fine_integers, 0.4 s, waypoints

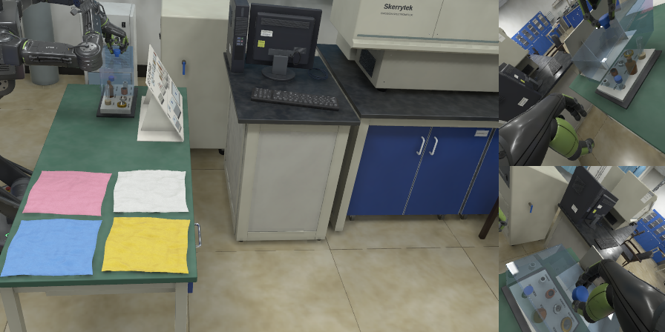R 480 -15 1058, 0 0 -100, 98 19 0, 22, tips 14 27 124, 23 63 125, 6 65 125, -10 43 56, -22 42 51. L 448 258 982, 0 0 -100, -81 59 0, 42, tips 15 -18 124, 24 -75 125, 6 -76 125, -10 -40 66, -21 -40 59. Base. Camera 217 -2219 1918, 33 77 -55, 94 -34 9
48029,-1482,105845,19948,24240,22,2241,1369,2675,12422,2268,6303,12523,592,6530,12549,-999,4319,5581,-2188,4182,5104,44840,25789,98232,14155,-28012,56,4221,1495,-1810,12419,2391,-7508,12521,580,-7554,12515,-972,-4026,6566,-2148,-3951,5949,0,0,0

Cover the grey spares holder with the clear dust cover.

48031,-1512,104942,19945,24242,24,741,1681,6278,10927,2012,4412,11799,512,4644,11658,-1015,4288,5574,-2147,4161,5124,44827,25798,98238,14156,-28016,48,4263,1465,-1801,12398,2387,-7468,12518,577,-7559,12511,-976,-4021,6553,-2136,-3958,5877,9,4,4
